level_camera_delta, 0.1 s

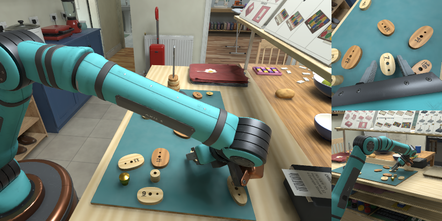R 104 432 456, -29 73 62, 91 0 42, 57. Camera 461, 0 52 86, 100 0 0

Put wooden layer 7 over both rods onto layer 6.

R500503500500500500500
